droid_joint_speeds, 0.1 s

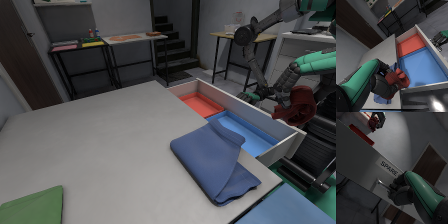R joints 29 61 -117 100 -80 -100 143, 260 -282 33, 79 -2 -62, 62 0 79, 0, tips 15 42 123, 22 52 125, 4 49 124, -11 55 120, -27 58 109. L joints 81 38 -74 102 87 -58 -14, 489 -9 300, 3 -6 -100, -29 95 -7, 20, tips 15 -28 125, 21 -63 126, 3 -62 126, -12 -57 122, -28 -57 109. Torso joints 247. Base. Camera 875 117 487, -37 -73 -57, -88 48 -5

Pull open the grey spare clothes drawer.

[0.00, 0.00, 0.00, 0.00, 0.00, 0.01, 0.00, 1.00, 0.000, 0.000, 0.000, 0.000, 0.000, 0.000, 0.000, 0.000, 0.000, 0.000, 0.000, 0.000, 0.000, 0.000, 0.000, 0.00, -0.01, 0.00, -0.01, 0.00, 0.00, -0.01, 0.95, 0.000, 0.000, 0.000, 0.000, 0.000, 0.000, 0.000, 0.000, 0.000, 0.000, 0.000, 0.000, 0.000, 0.000, 0.000, 0.000, 0.000, 0.000, 0.00]
